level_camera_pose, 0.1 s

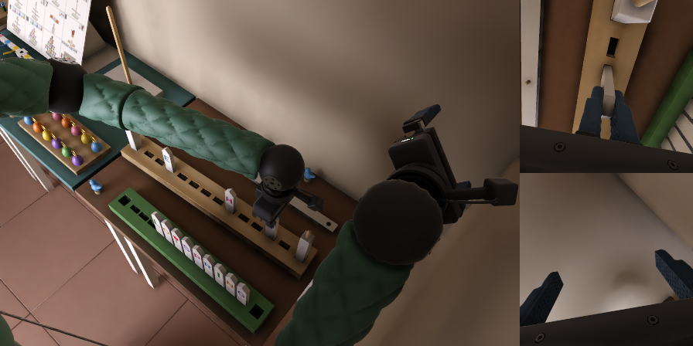R 286 420 345, 60 32 73, 46 61 -65, 110. L 71 806 436, 0 100 0, -58 0 -81, 11. Camera 919, 4 82 58, 100 -5 0
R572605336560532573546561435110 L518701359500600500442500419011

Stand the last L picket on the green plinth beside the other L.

L513694356500600500442500419000
